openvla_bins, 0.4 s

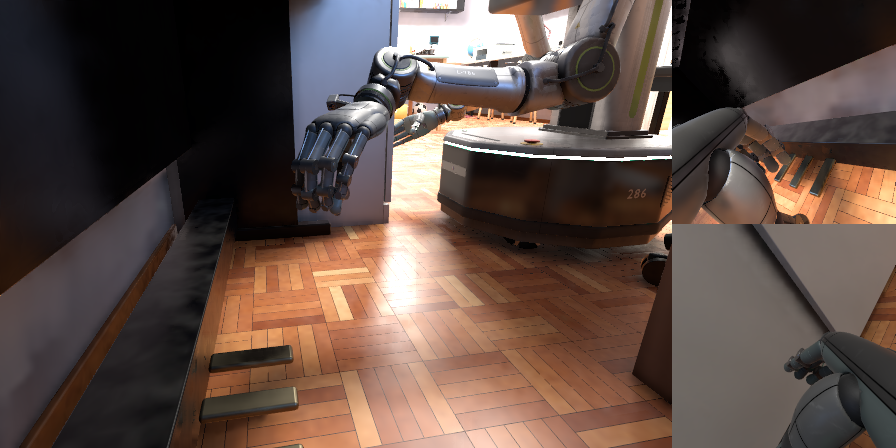R 226 -327 1374, -64 56 -53, -65 -3 76, 114, tips 18 -13 147, 25 124 148, 5 125 149, -15 125 145, -33 123 122. L -19 -32 541, -17 98 3, 49 6 87, 60, tips 18 -17 148, 25 -94 149, 5 -94 149, -15 -96 145, -33 -98 130. Camera 376, -1 -94 -33

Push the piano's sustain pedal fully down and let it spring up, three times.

128 155 137 128 128 128 255 128 128 128 128 128 128 128 128 128 128 128 128 128 128 128 129 155 137 128 128 128 134 128 128 128 128 128 128 128 128 128 128 128 128 128 128 128
